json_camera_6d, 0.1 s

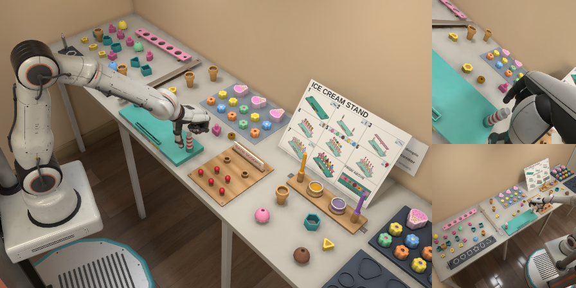R -99 -29 1601, 1 71 71, 63 -55 54, 51, tips 21 17 176, 22 116 178, 9 62 105, -14 57 91, -31 56 81. Base. Camera 1204, 0 -71 -70
{"arm": {"position": [-0.099, -0.029, 1.601], "rotation": [-0.773, -0.441, 0.456, 0.634, -0.552, 0.541], "gripper": 0.051, "thumb": [0.021, 0.017, 0.176], "index": [0.022, 0.116, 0.178], "middle": [0.009, 0.062, 0.105], "ring": [-0.014, 0.057, 0.091], "little": [-0.031, 0.056, 0.081]}, "base": [0.000, 0.000, 0.000]}

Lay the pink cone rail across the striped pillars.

{"arm": {"position": [-0.099, -0.029, 1.601], "rotation": [-0.773, -0.441, 0.457, 0.635, -0.553, 0.540], "gripper": 0.051, "thumb": [0.021, 0.017, 0.176], "index": [0.022, 0.116, 0.178], "middle": [0.009, 0.062, 0.105], "ring": [-0.014, 0.057, 0.093], "little": [-0.030, 0.056, 0.084]}, "base": [0.000, 0.000, 0.000]}
